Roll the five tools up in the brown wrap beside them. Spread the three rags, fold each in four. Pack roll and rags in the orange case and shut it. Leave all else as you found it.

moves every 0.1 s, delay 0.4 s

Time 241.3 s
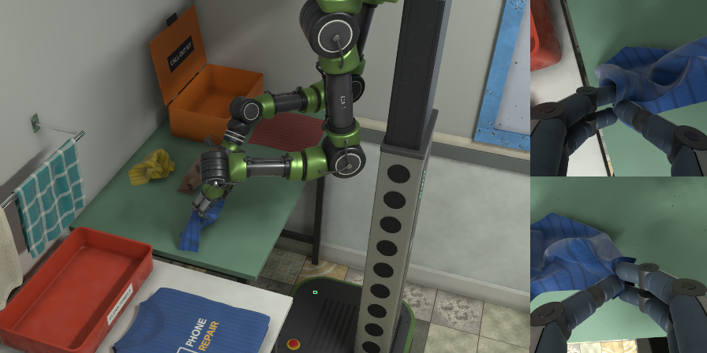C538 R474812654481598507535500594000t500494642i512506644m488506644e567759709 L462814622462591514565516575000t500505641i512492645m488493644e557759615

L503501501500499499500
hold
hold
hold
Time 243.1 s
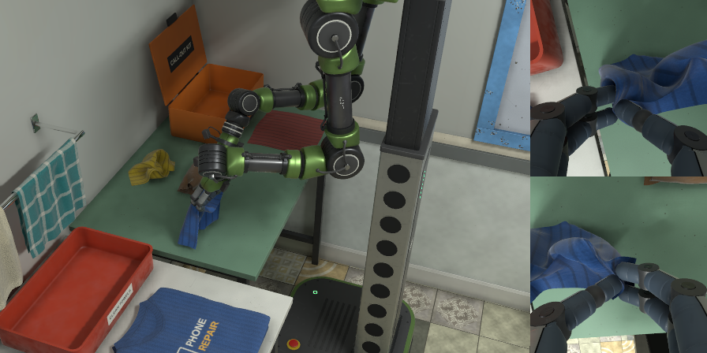C538 R472805656480598507534500594000t500494642i512506644m488506644e566759709 L460809624461591514563515576000t500505641i512492645m488493644e556759615

R481477500501500502500 L481484501502500505500
R479478499 L480485501501500504500
R479480499500500502500 L479486501501500504500
R478480500500500502500 L479487501501500504500
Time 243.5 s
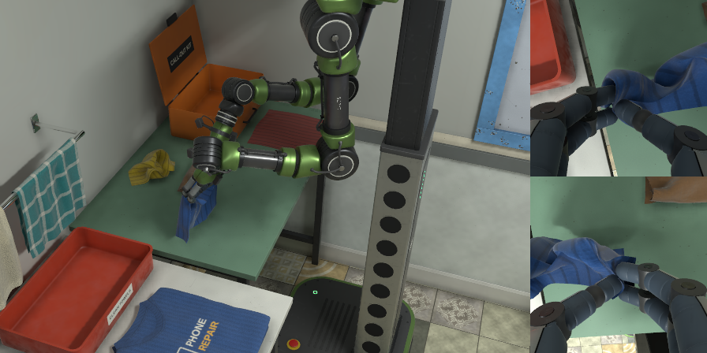C538 R466794656478597508534500594000t500494642i512506644m488506644e559758706 L453801625455588516563518576000t500505641i512492645m488493644e551760614

R477481500 L479488501501500504500
R476483501 L479490502501500503500
R475488502500500501500 L478493503501500502500
R474492502 L477496503
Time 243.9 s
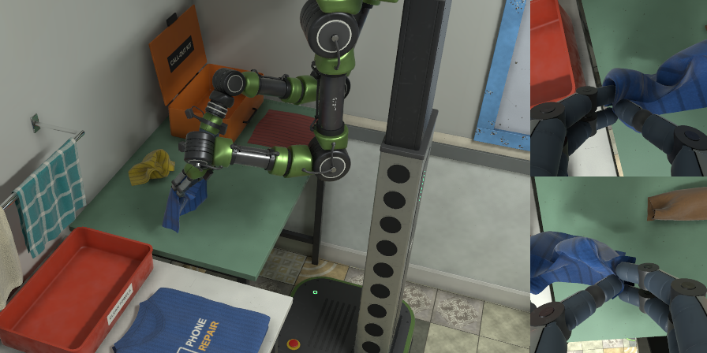C538 R459788656476597509534500594000t500494642i512506644m488506644e554756704 L446797625451585518562520576000t500505641i512492645m488493644e547760613

R474496503 L476499504
R474498504500500501500 L476500504500500501500
R477499504 L480500504
R482500504 L486500503
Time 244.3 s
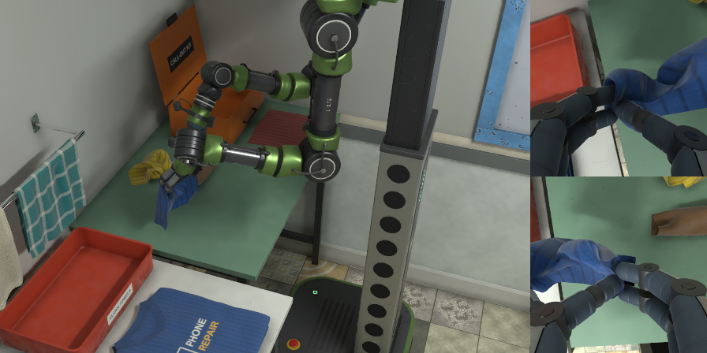C538 R449782656475596509534500594000t500494642i512506644m488506644e544752701 L437793626448583519561521576000t500505641i512492645m488493644e538760612

R491500503 L493500502
R497499502 L498499501
hold
hold
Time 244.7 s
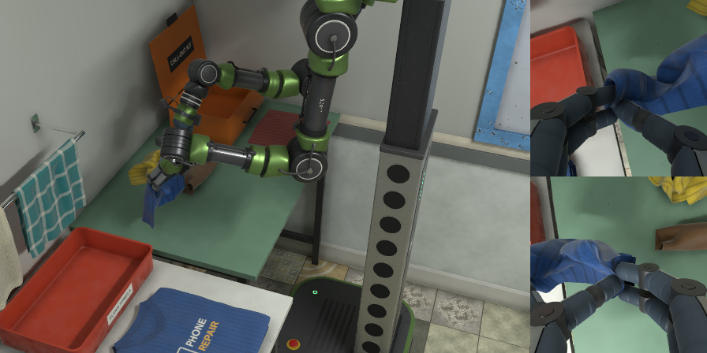C538 R440781657474596509534500594000t500494642i512506644m488506644e538749700 L428794627448583519561521576000t500505641i512492645m488493644e531760611

hold
hold
hold
hold
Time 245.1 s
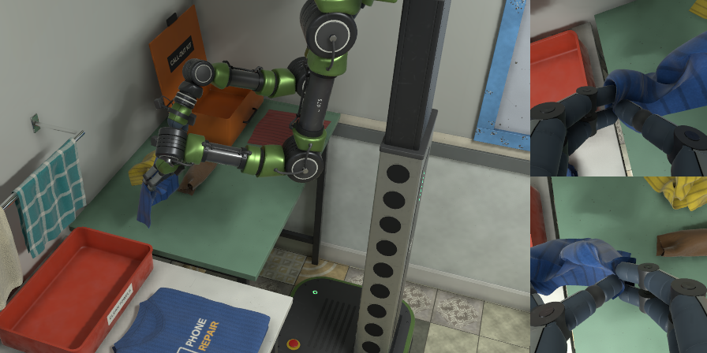C538 R438782658474596509534500594000t500494642i512506644m488506644e537748699 L427794627447583519561521576000t500505641i512492645m488493644e530760611

hold
hold
hold
hold
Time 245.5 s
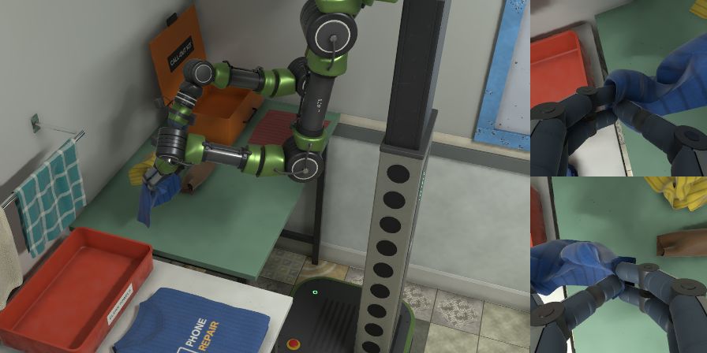C538 R438782658474596509534500594000t500494642i512506644m488506644e537748699 L427794627447583519561521576000t500505641i512492645m488493644e530760611

R505503501 L504503501500500499500
R508508501 L507508501499500498500
R514514501500500499500 L512513501499500497500
R518518501 L516516501499500496500
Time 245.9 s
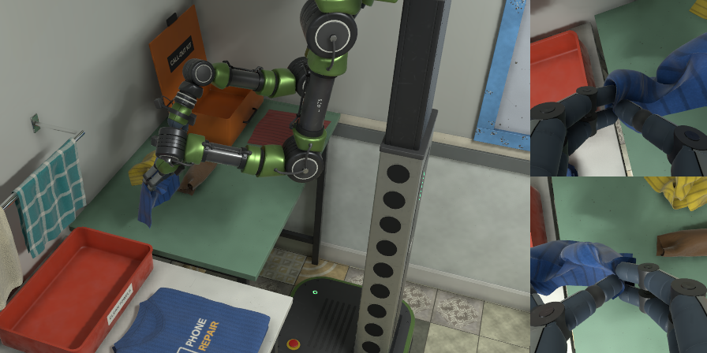C538 R438782658474596509534500594000t500494642i512506644m488506644e537748699 L427794627447583519561521576000t500505641i512492645m488493644e530760611

R522519501499500498500 L520517501499499496500
R525518502 L522517502498499496500
R526515502499500498500 L523514502499499496500
R528514502 L525512502499499495500
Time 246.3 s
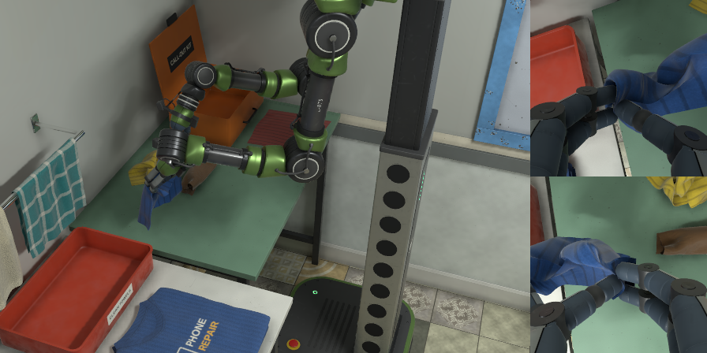C538 R440785658474596509534500594000t500494642i512506644m488506644e541750700 L429797627450584519562520576000t500505641i512492645m488493644e532760612

R528513502499500498500 L526509501500498495500
R529512502 L527508501499498496500
R529511502499500498500 L527507501500498496500
R529512502500500498500 L528508501500497496500
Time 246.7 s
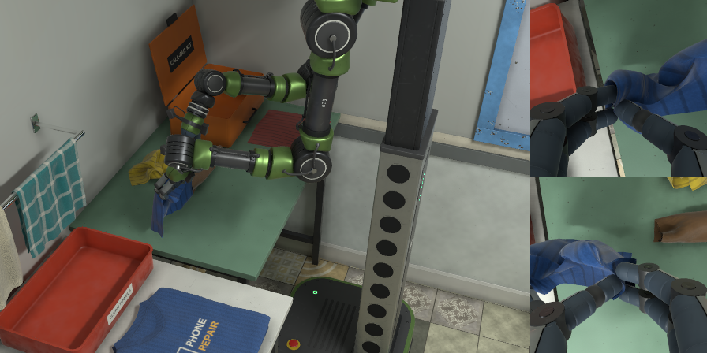C538 R448791658476597509534500594000t500494642i512506644m488506644e546753702 L436802627453587517562518576000t500505641i512492645m488493644e536760612

R528513501500500497500 L527508501500497495500
R527514500 L526509500499497495500
R526516499499500498500 L526510498499497495500
R525518497499500498500 L525511497499496495500
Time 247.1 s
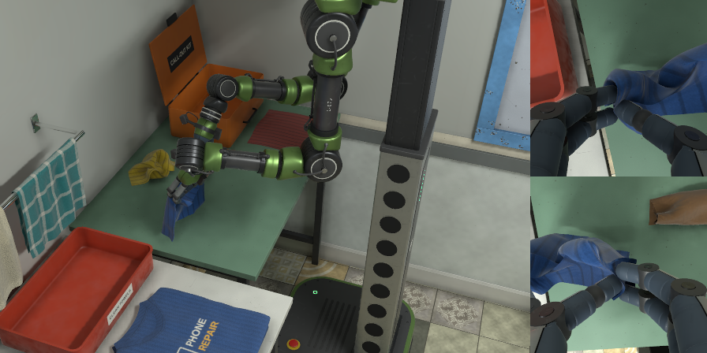C538 R457795658478597508534500594000t500494642i512506644m488506644e554756705 L445806627458589515561515578000t500505641i512492645m488493644e543760613

R524519496499500497500 L525511496500496494500
R524519496 L525512495500496494500
R524519496499500498500 L524513494500496494500
R524519496499500498500 L524513494499495494500
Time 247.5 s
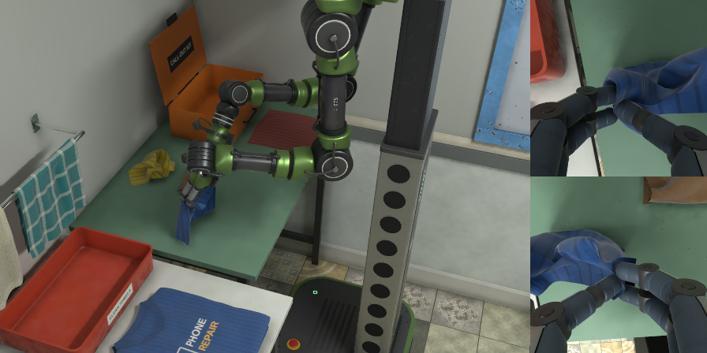C538 R467801658481598507534500594000t500494642i512506644m488506644e561758707 L454809627463592514559512580000t500505641i512492645m488493644e550760613

R524519495499500498500 L524513494499495493500
R523519495499500498500 L524513494499495493500
R522520495499500497500 L523514494499495493500
R521521495498500497500 L522515495499495494500
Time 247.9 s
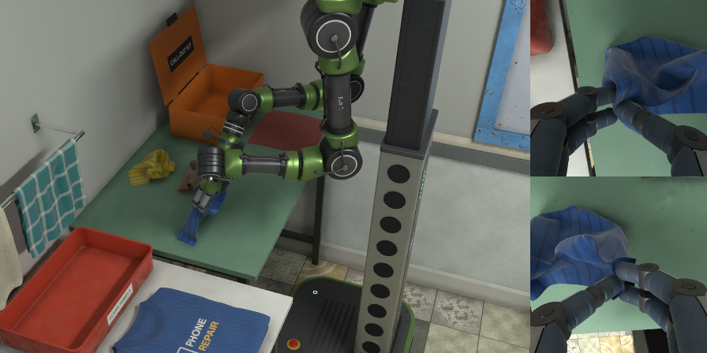C538 R475808657484598506534500594000t500494642i512506644m488506644e567759709 L462814625469594512556508583000t500505641i512492645m488493644e556759614

R521523495498500497500 L521517495499495494500
R520523496499500497500 L521518495498495493500
R519523496499500497500 L519519494498494493500
R519524495499500497500 L519519494498494493500
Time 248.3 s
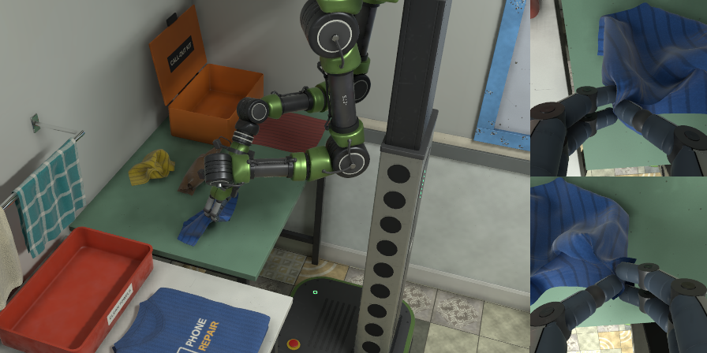C538 R483815655486599505534500594000t500494642i512506644m488506644e572760711 L471819623476597509551505586000t500505641i512492645m488493644e560758615

R518524495498500497500 L519519494498494493500
R518523495499500497500 L519518495499495493500
R515519496499500498500 L516516496499496495500
R512515497499500498500 L512512497499497496500
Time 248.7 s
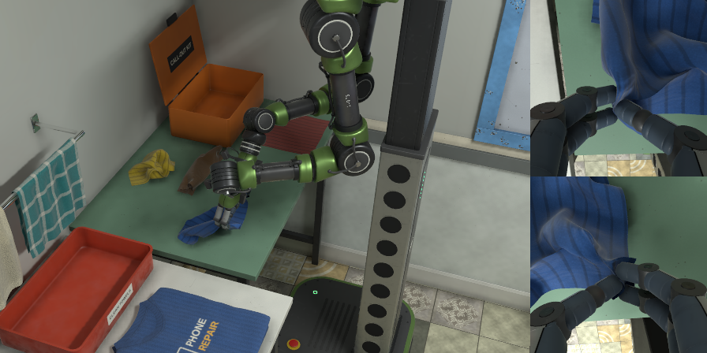C538 R490823653490599504534500594000t500494642i512506644m488506644e574760713 L478825621483598506546503589000t500505641i512492645m488493644e563758616

L507507498
R504503500
hold
R501500500 L501499500500499500500
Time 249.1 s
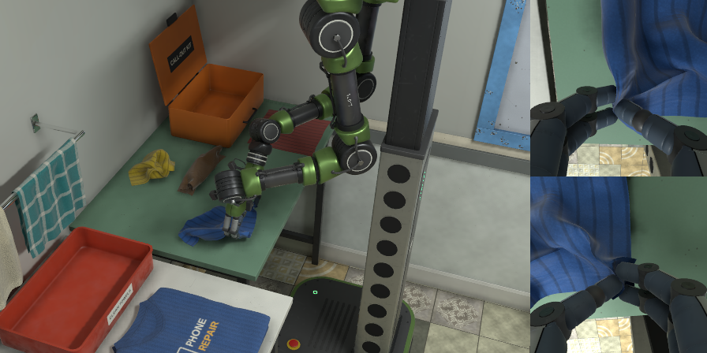C538 R496832651494600502534500594000t500494642i512506644m488506644e576760714 L485833618492600503540500592000t500505641i512492645m488493644e565757617

hold
hold
hold
hold
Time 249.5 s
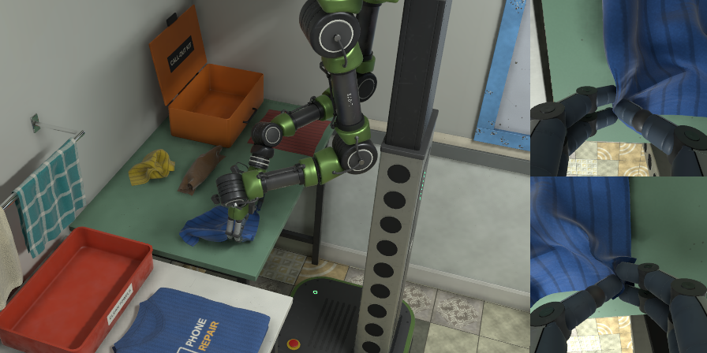C538 R498833651495600502534500594000t500494642i512506644m488506644e576760714 L486834618493600502539500592000t500505641i512492645m488493644e565757617

R503501500 L503502500
R506504499 L505504499500500499500
R510507497500500499500 L509507498499499498500
R513510496 L511509497
R514511495499500499500 L513511496499498498500
R515511495499500499500 L512511496
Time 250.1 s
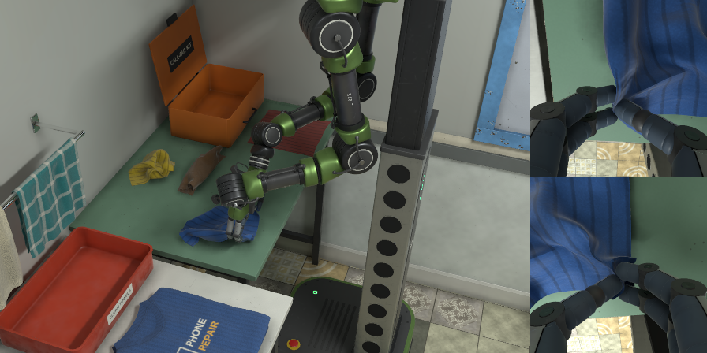C538 R498834650495600502534500594000t500494642i512506644m488506644e576760714 L486834618493600502538500593000t500505641i512492645m488493644e565757617

R514511496 L512511496499499498500
R513511496500500498500 L511510497499499498500
R511510497 L509509497499499498500
R509508497499500499500 L507508498
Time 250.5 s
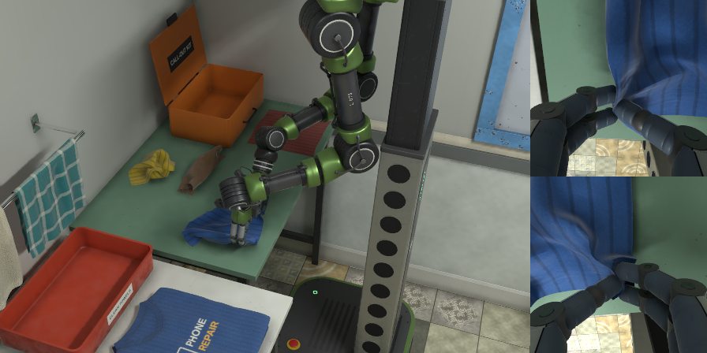C538 R502837649496600501534500594000t500494642i512506644m488506644e578760714 L490838617496600501536500593000t500505641i512492645m488493644e566757618

R507508498499500499500 L506507498500499499500
R506507498 L505507499500500499500
R504507498 L504506499500500499500
R504506499 L503506499499500499500
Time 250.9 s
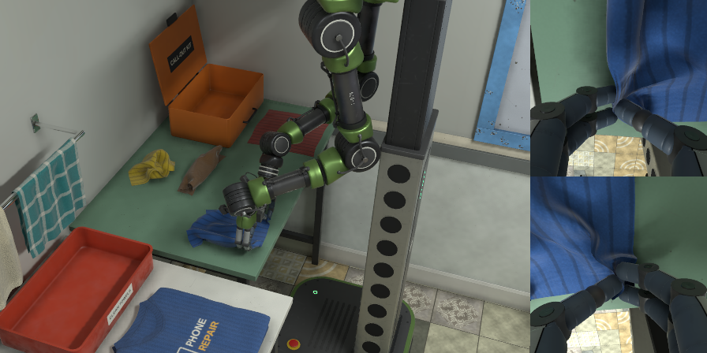C538 R506841647498600501534500594000t500495642i512506644m488506644e578760715 L493841615498600500535500594000t500505641i512492645m488493644e567757619

R503506499500500499500 L503505499
R503504500 L502504500
L502502500
hold
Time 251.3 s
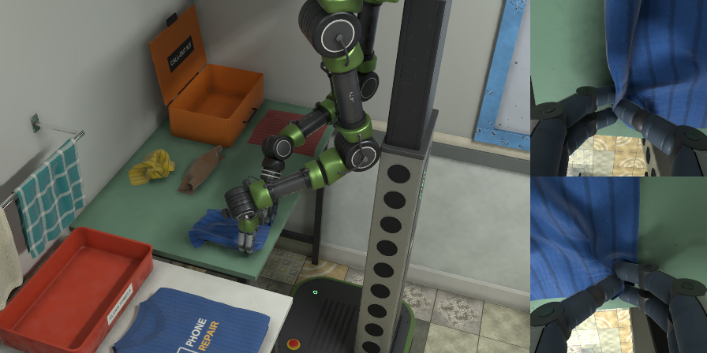C538 R508844647499600500534500594000t500495642i512506644m488506644e578760715 L495844615499600500535500594000t500505641i512492645m488493644e566757619

hold
hold
hold
Rt500515492i500488495m500488495 Lt500487494i500513494m500512495
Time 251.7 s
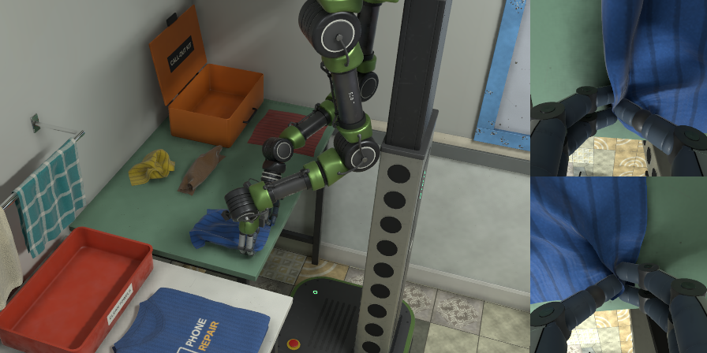C538 R509845646500600500534500594000t500495642i512506644m488506644e578760714 L495845615500600500535500594000t500505641i512492645m488493644e566757619

R501501500t500505497i500496498m500496498 Lt500496499i500506497m500505498
Rt500494502i500505501m500505501 Lt500507504i500497501m500496502
Rt500490503i500509502m500509502 Lt500511505i500493502m500493502
Rt500489504i500510503m500510503 Lt500512505i500493502m500492502
Rt500489504i500509503m500510503 Lt500512504i500494501
Rt500491503i500507502 Lt500511503m500497500
Rt500492503m500506502 Lt500511503i500499500m500499500
R501503502t500490502i500508501m500508501 L501503500t500513503i500498500m500498500
R501503503t500490502i500507501m500508501 L500503499t500513503
